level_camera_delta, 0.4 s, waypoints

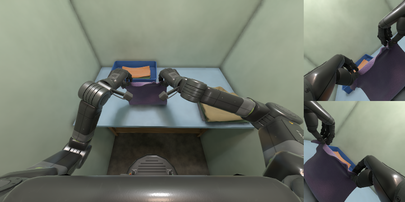R 51 380 404, -21 87 45, -36 -50 79, 1, tips 14 43 122, 16 60 126, 3 59 125, -13 51 122, -28 53 109. L -123 370 392, 12 87 48, -22 50 -84, 0, tips 19 -46 122, 24 -61 126, 4 -58 126, -12 -52 122, -27 -54 109. Base. Head 0 52. Camera 593, 0 80 59, 100 0 0

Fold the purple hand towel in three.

R500542466492500497499t505526487i503478491m502491496r500501500l500500500 L500544464491499501500t500476487i496521491m501510495r500500500l500500500 B500500500
